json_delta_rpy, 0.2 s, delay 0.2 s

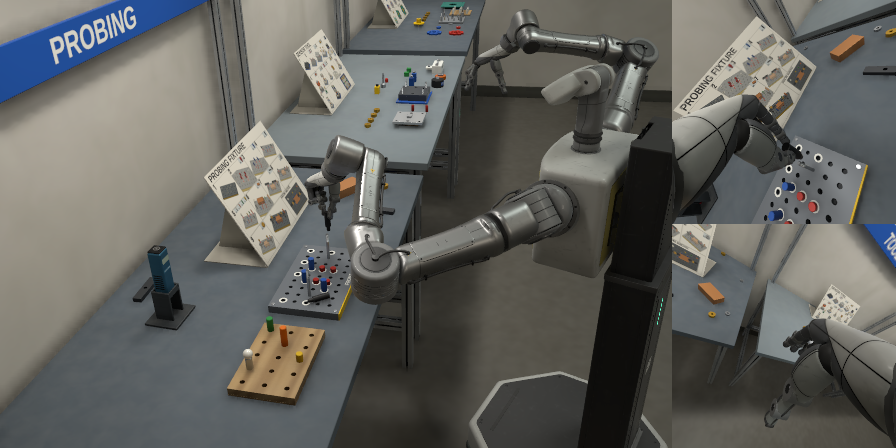R 509 -444 297, 0 0 -100, 100 0 0, 104, tips 9 -10 133, 25 112 135, 7 113 135, -11 113 131. L 620 292 156, 0 1 -100, -96 27 1, 3, tips 16 -37 134, 18 -64 135, 7 -48 68, -11 -46 60. Base. Camera -357 1549 1000, 53 -70 -48, -81 -58 -5

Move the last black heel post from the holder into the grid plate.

{"left": {"position": {"x": -0.8, "y": 0.0, "z": -27.8}, "grip": 0.00}}
